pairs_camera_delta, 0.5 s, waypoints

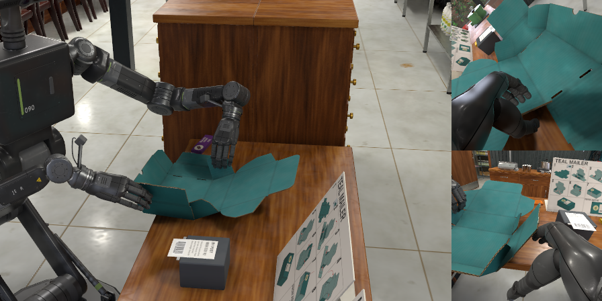R -265 130 1662, 34 52 78, 92 -4 -38, 96, tips 15 -12 123, 21 106 124, 4 106 125, -13 107 122, -27 101 104. L -21 33 1933, -5 89 45, 29 -41 86, 39, tips 15 -18 125, 21 -73 126, 4 -72 125, -12 -73 122, -27 -75 109. Base. Camera 929, 0 -90 -43

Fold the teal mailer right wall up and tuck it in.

R: position x=+0 y=+0 z=+0 rotation rx=+0.0 ry=+0.0 rz=-0.1 thumb thumb_x=+0 thumb_y=+0 thumb_z=+0 index index_x=+0 index_y=+0 index_z=+0 middle middle_x=+0 middle_y=+0 middle_z=+0 ring ring_x=+0 ring_y=-1 ring_z=+0 little little_x=-1 little_y=+3 little_z=-2 | L: position x=-2 y=+3 z=-4 rotation rx=+0.0 ry=+0.0 rz=-0.1 grip=-19 thumb thumb_x=+0 thumb_y=-10 thumb_z=+0 index index_x=+0 index_y=+12 index_z=+0 middle middle_x=+0 middle_y=+10 middle_z=+0 ring ring_x=+0 ring_y=+11 ring_z=+0 little little_x=+0 little_y=+10 little_z=+0 | base forward=+0 left=+0 turn_left=+0.0
